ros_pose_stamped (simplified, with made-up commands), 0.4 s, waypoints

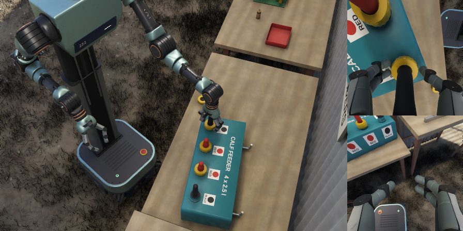R 331 -240 231, 64 -1 -77, -2 -100 0, 42, tips 0 -31 146, 12 29 147, -12 29 147. L 598 214 162, 0 0 -100, -100 -4 0, 60, tips 0 39 145, 12 -38 147, -12 -38 147. Base. Camera 1213 -642 1685, -42 41 -81, 73 68 -3
right_pose: {position: {x: 0.3311, y: -0.2398, z: 0.2306}, orientation: {x: 0.940, y: -0.007, z: 0.342, w: 0.002}}
right_gripper: {position: 0.0423}
right_thumb: {thumb_x: 0.0000, thumb_y: -0.0306, thumb_z: 0.1460}
right_index: {index_x: 0.0115, index_y: 0.0289, index_z: 0.1465}
right_middle: {middle_x: -0.0115, middle_y: 0.0288, middle_z: 0.1466}
left_pose: {position: {x: 0.5975, y: 0.2136, z: 0.1616}, orientation: {x: 0.721, y: -0.693, z: -0.002, w: 0.001}}
left_gripper: {position: 0.0599}
left_thumb: {thumb_x: 0.0000, thumb_y: 0.0391, thumb_z: 0.1454}
left_index: {index_x: 0.0115, index_y: -0.0379, index_z: 0.1466}
left_middle: {middle_x: -0.0115, middle_y: -0.0378, middle_z: 0.1465}
base: {forward: 0.0000, left: 0.0000, turn_left: 0.000}

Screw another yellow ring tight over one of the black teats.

right_pose: {position: {x: 0.3311, y: -0.2398, z: 0.2306}, orientation: {x: 0.939, y: -0.008, z: 0.343, w: 0.001}}
right_thumb: {thumb_x: 0.0000, thumb_y: -0.0307, thumb_z: 0.1460}
right_index: {index_x: 0.0115, index_y: 0.0286, index_z: 0.1464}
right_middle: {middle_x: -0.0115, middle_y: 0.0293, middle_z: 0.1465}
left_pose: {position: {x: 0.5990, y: 0.2132, z: 0.1614}, orientation: {x: 0.941, y: -0.337, z: -0.002, w: 0.002}}
left_gripper: {position: 0.0603}
left_thumb: {thumb_x: 0.0000, thumb_y: 0.0399, thumb_z: 0.1454}
left_index: {index_x: 0.0115, index_y: -0.0384, index_z: 0.1466}
left_middle: {middle_x: -0.0115, middle_y: -0.0374, middle_z: 0.1466}
